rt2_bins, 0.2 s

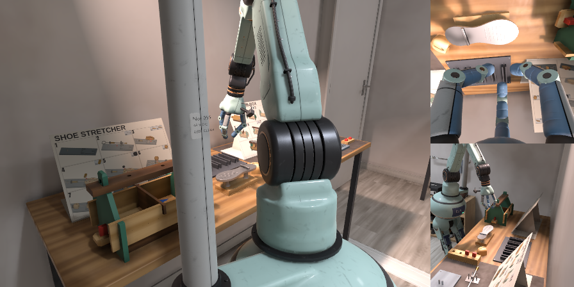R 503 -110 237, 20 9 -98, 24 96 14, 28, tips 0 -22 146, 19 11 146, -19 11 146. Base. Camera -395 312 510, 88 -36 -30, -38 -92 -1

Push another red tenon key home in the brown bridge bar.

0 142 90 113 122 116 159 202 128 128 128 128 128 128 128 128 128 128 128 128
